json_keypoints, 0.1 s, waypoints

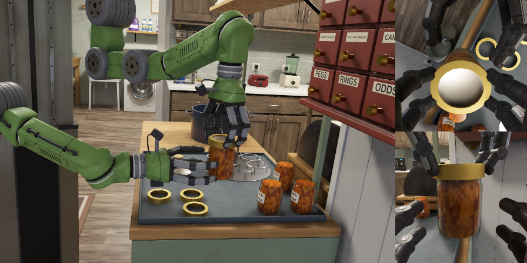R 498 317 190, 31 95 0, 95 -31 0, 89, tips 18 -51 147, 18 53 147, -18 52 147, -18 -54 147. L 508 359 255, -1 0 -100, -100 2 1, 55, tips 19 35 146, 18 -36 146, -18 -35 146, -18 35 146. Base. Camera 1118 -144 485, -79 55 -27, 55 83 7
{"right": {"points": [460.5, 203.1, 189.8, 446.1, 334.0, 190.2, 549.4, 300.3, 190.6], "thumb": [18.3, -51.4, 146.6], "index": [18.4, 53.2, 146.9], "middle": [-18.4, 52.2, 146.6], "ring": [-18.4, -53.5, 146.7]}, "left": {"points": [509.3, 359.1, 374.9, 470.9, 359.6, 255.1, 546.1, 358.1, 254.7], "thumb": [18.5, 35.1, 146.2], "index": [18.4, -36.1, 146.2], "middle": [-18.4, -35.3, 146.3], "ring": [-18.4, 34.7, 146.4]}, "base": [0.0, 0.0, 0.000]}

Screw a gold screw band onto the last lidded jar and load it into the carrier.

{"right": {"points": [469.5, 228.8, 189.4, 456.3, 359.0, 189.6, 556.1, 327.0, 189.7], "thumb": [18.3, -50.7, 146.6], "index": [18.4, 49.9, 146.9], "middle": [-18.4, 47.1, 146.6], "ring": [-18.4, -48.4, 146.7]}, "left": {"points": [509.1, 358.6, 375.1, 477.7, 359.6, 255.3, 539.0, 358.2, 255.0], "thumb": [18.2, 8.2, 138.5], "index": [22.4, 1.9, 133.2], "middle": [-14.4, 2.7, 133.3], "ring": [-14.4, -2.3, 134.4]}, "base": [0.3, 0.2, 0.000]}
